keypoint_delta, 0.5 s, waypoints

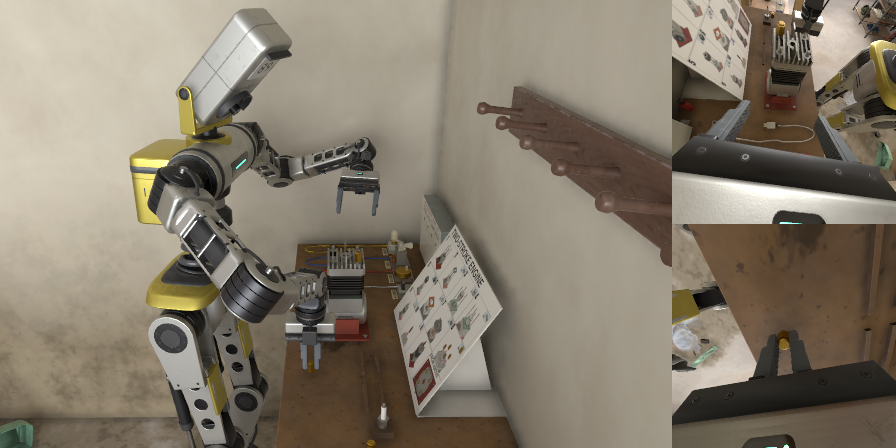R -53 796 1082, 0 100 0, 100 0 -1, 16. L 62 579 1504, -12 64 -76, -99 0 16, 90. Base. Camera 830, 0 38 92, 100 -1 0

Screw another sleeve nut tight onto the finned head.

R508414541519501489483501508 L500500500 B500500500
